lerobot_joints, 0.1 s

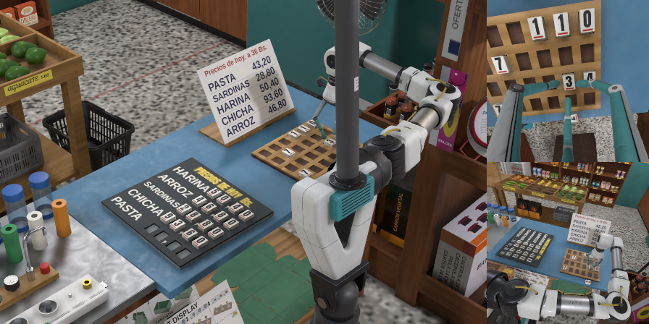R joints 86 82 -73 87 -92 96 -51, 491 -518 56, -1 1 -100, -56 -83 0, 38, tips 0 -26 199, 22 13 199, -22 13 200. Torso joints 255. Base. Camera -830 1106 1383, 60 -56 -57, -67 -74 1
{"j1.pos": 86.3, "j2.pos": 82.1, "j3.pos": -73.2, "j4.pos": 87.3, "j5.pos": -91.7, "j6.pos": 96.2, "j7.pos": -50.8, "grip.pos": 22, "thumb_x.pos": 0.0, "thumb_y.pos": -25.7, "thumb_z.pos": 199.3, "index_x.pos": 22.0, "index_y.pos": 13.1, "index_z.pos": 199.4, "middle_x.pos": -22.0, "middle_y.pos": 12.7, "middle_z.pos": 199.6, "t1.pos": 254.9, "forward.pos": 0.0, "left.pos": 0.0, "turn_left.pos": 0.0}

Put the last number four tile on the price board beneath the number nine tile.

{"j1.pos": 85.6, "j2.pos": 82.3, "j3.pos": -72.8, "j4.pos": 80.4, "j5.pos": -92.7, "j6.pos": 95.4, "j7.pos": -64.0, "grip.pos": 22, "thumb_x.pos": 0.0, "thumb_y.pos": -25.6, "thumb_z.pos": 199.3, "index_x.pos": 22.4, "index_y.pos": 13.5, "index_z.pos": 199.4, "middle_x.pos": -21.8, "middle_y.pos": 12.5, "middle_z.pos": 199.6, "t1.pos": 254.9, "forward.pos": 0.1, "left.pos": -0.1, "turn_left.pos": 0.0}
